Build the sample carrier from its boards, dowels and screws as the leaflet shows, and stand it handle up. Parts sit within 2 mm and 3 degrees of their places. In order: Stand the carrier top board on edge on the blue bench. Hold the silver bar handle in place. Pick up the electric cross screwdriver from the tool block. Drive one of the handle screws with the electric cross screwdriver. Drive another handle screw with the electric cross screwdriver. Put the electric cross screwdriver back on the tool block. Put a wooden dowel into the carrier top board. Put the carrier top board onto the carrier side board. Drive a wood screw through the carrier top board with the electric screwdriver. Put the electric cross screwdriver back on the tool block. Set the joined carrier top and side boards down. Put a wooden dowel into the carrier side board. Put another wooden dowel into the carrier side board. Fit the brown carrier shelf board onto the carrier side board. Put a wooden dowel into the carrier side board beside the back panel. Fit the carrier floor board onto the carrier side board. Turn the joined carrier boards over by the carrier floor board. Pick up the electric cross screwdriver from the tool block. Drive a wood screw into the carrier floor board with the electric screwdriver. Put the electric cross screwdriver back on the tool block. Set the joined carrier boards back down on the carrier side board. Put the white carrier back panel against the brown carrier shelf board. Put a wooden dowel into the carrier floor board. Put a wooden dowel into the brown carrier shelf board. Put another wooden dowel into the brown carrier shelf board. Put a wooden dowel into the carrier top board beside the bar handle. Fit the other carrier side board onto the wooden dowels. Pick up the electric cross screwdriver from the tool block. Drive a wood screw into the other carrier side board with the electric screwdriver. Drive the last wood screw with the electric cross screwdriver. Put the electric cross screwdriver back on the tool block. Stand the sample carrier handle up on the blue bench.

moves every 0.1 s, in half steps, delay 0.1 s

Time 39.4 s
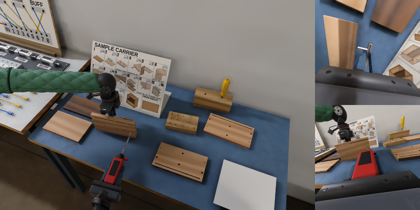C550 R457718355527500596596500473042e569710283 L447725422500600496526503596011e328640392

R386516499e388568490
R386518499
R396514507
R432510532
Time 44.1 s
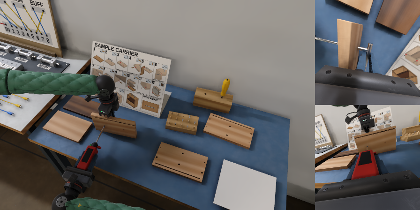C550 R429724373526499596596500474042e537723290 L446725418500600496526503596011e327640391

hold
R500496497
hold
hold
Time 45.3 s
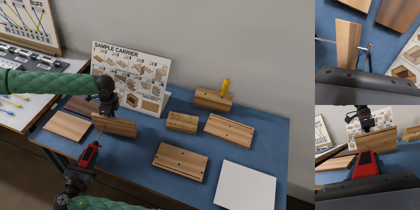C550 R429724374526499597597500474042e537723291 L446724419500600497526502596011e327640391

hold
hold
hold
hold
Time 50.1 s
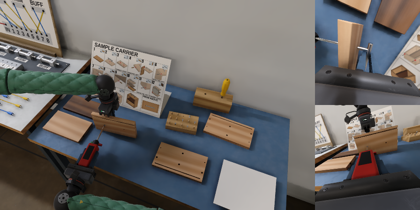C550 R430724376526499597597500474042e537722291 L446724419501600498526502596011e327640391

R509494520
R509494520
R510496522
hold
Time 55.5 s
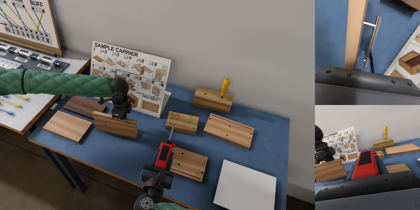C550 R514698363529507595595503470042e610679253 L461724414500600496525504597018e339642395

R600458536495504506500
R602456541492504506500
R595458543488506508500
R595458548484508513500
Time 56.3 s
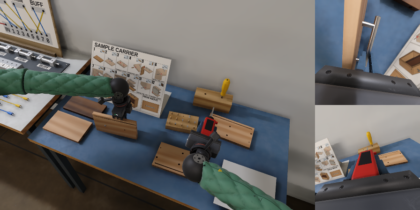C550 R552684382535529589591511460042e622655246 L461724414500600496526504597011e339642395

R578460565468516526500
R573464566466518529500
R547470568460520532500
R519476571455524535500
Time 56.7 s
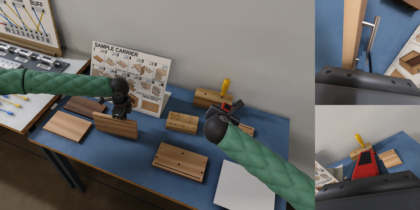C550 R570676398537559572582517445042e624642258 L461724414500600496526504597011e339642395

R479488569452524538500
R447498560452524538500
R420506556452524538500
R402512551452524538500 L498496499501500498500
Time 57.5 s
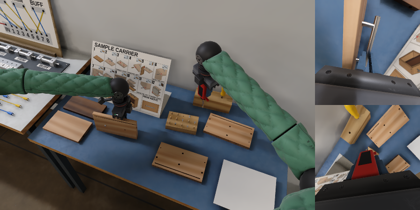C550 R545680422505600506550503413042e598644308 L461724414500600496525504597011e339642395

R479536506491506508500e467524530
R496510499e483512514
Re491504508
hold
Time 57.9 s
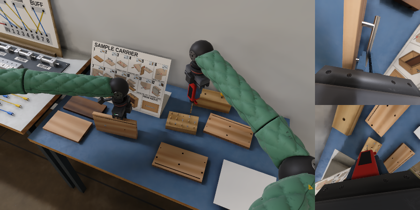C550 R540687425499600499546500411042e595647311 L461724414500600497525503597011e338642395

R500494497
hold
hold
hold
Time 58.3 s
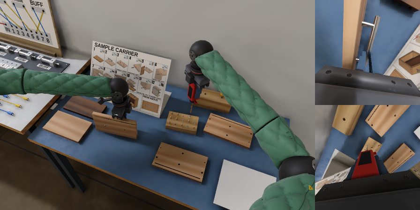C550 R540687425499600500546500411042e595647311 L461724414500600496525503597011e338642395

R500494497
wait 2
R500510497500502500500
R500524497500504500500
R501526496
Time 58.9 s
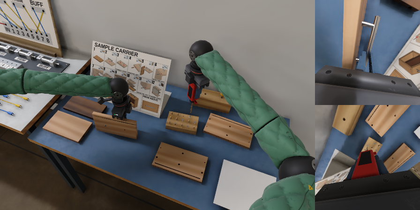C550 R540688425500600500545500411042e595648311 L461724414500600497525503597011e338642395

R501514496500502500500
R501506496
R500500497
R500500497
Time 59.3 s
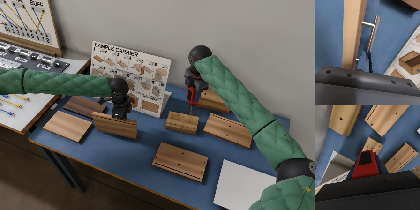C550 R540692424500600500544500410042e595650310 L461724414500600496525503597011e338642395

hold
hold
R501496498
hold
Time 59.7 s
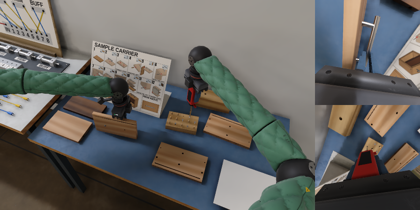C550 R540693424500600500544500410042e594650310 L461724414500600496525503597011e338642395

hold
hold
hold
R501492496
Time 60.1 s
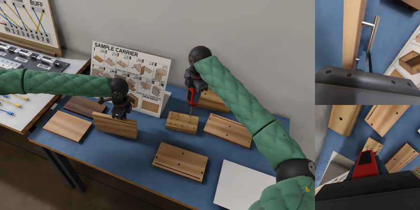C550 R540693425500600500544500410042e594650310 L461724414500600496525503597011e338642395

R501488496
R500482497
R500476497
R500468497
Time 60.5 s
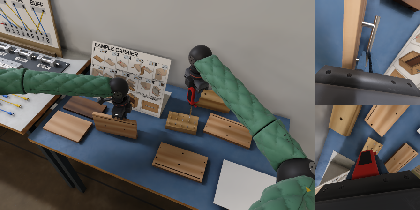C550 R540691424500600500544500410042e595649310 L461724414500600496525504597011e338642395

R501462498
R501454498
R501450498
R501464496
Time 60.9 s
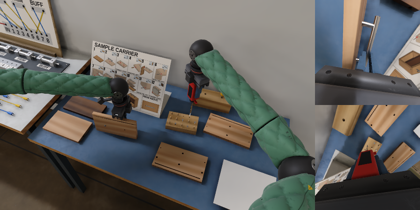C550 R540684425500600500544500410042e595646311 L461724414500600496525503597011e338642395

hold
hold
R501496498
R501498493504498498500
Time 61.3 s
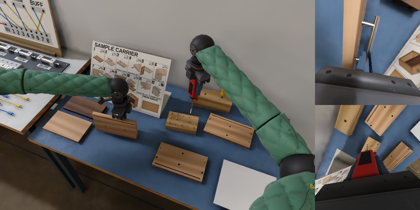C550 R540681424500600500544500410042e595645311 L461724414500600496526503597011e338642395

R503508471520490485500
R506520445536480470500
R506522430545474462500e554508423
R503522427548474462500e551508420
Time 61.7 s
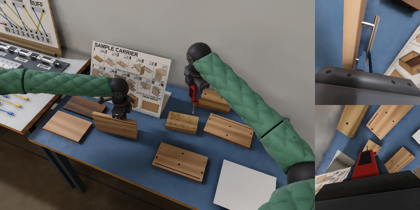C550 R541684418513598517553508416042e604646300 L461724414500600496526504597011e338642395

R499524429546474463500
R494524432545474462500
R484524432546474460500
R474522431548474462500
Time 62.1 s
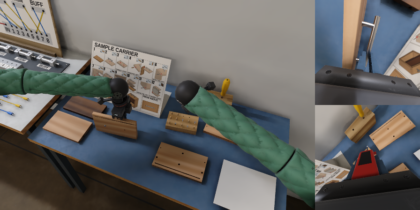C550 R541689405530582549569516430042e611648287 L461724414500600497526503597011e338642395

R464522431548474462500
R455522432546474463500
R441526427545474462500
R430526428544476463500
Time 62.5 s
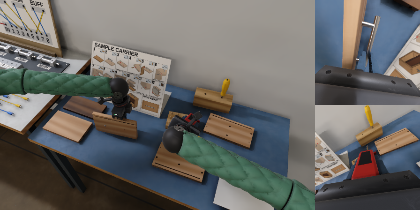C550 R532695389536547581587515453042e615657272 L461724414500600497526503597011e338642395

R420528428538480470500
R416528432530484476500e473556504
R412528437524486481500e466556516
R409530440520490485500e460560524
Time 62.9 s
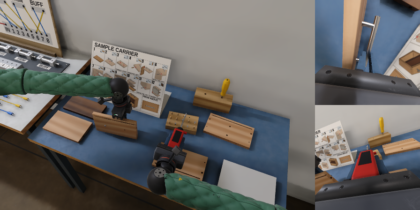C550 R518701376532520593594507467042e611667270 L461724414500600497526503597011e339642395

R404532443515492489500e449568530
R403530448511494491500e442566535
R399530452508496494500e435568540
R397528455505498497500e427570541
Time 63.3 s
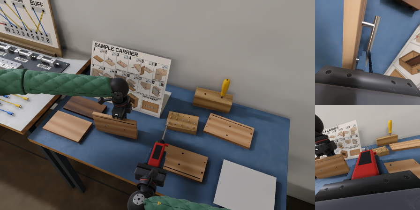C550 R499707365527507596596501473042e601680275 L461724414500600496526503597011e339642395

R394528461504498498500e421570541
R393526466e417566540
R391526469501498498500e411570532
R394524471e406586500
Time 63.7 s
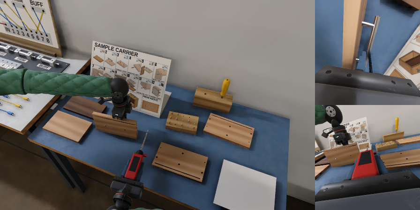C550 R474715356526504597597501474042e580699284 L461724414500600496525503597011e339642395

R391526472e397602471
R399524478e402592465
R430518509
R467512540
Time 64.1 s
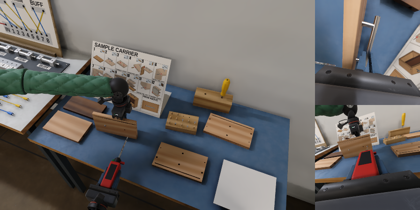C550 R452720351526504597597500474042e561717280 L461724414500600497525503597011e339642395

R491504539
hold
hold
R503496497
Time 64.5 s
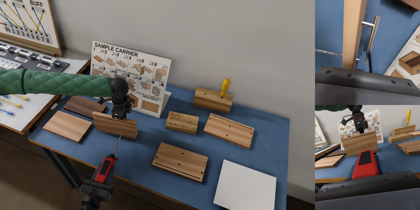C550 R450722358525504597597500475042e559717282 L460724414500600496526504597011e339642396

hold
hold
hold
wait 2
R506494508500502500500
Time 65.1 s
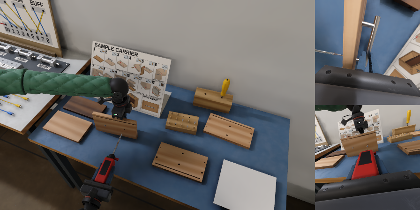C550 R450722358525504597597500475042e559717282 L461724414500600497526503597011e339642396

R509490518497502500500
R509490520497502500500
R507494514
R505496507
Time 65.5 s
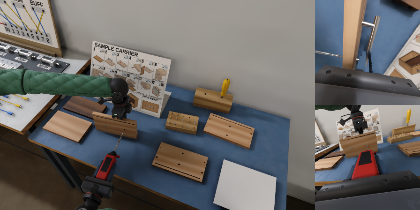C550 R451721361526505596596500474042e559716283 L461724414500600497526503597011e339642396

hold
hold
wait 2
R502494501
R503494505
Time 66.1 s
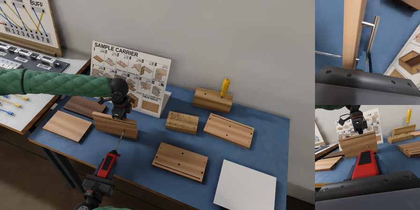C550 R452721362527505596596500473042e560716283 L461724414500600497526503597011e339642396

R504496508
R502496507
R502496504
hold
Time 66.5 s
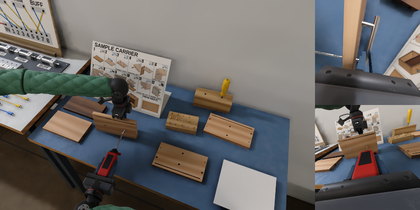C550 R452721364527505596596500473042e560715284 L461724414500600497525503597011e339642396

hold
R501496496
hold
hold
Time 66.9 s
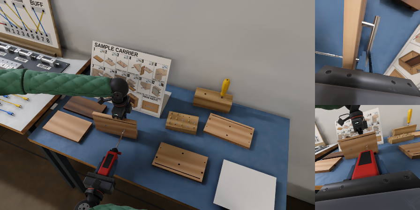C550 R452721364527505596596500473042e560715284 L461724414500600497525503597011e339642396

hold
R501496496
hold
hold
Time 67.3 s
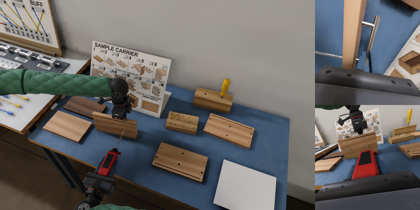C550 R452721364527505596596500473042e560715284 L461724414500600497526503597011e339642396

R500496497
hold
R502496501
R504496508
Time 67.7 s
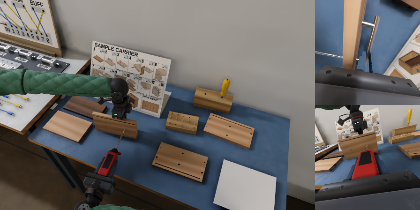C550 R452721364527505596596500473042e560715284 L461724414500600497526503597011e339642396

R505496512
R504498514e503492513
R502498510e501492511
Re501496508
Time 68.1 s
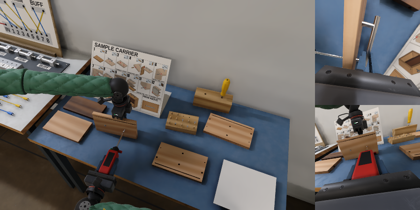C550 R453721367527505596596500473042e560714285 L461724414500600497526503597011e339642396

hold
hold
hold
R503496500
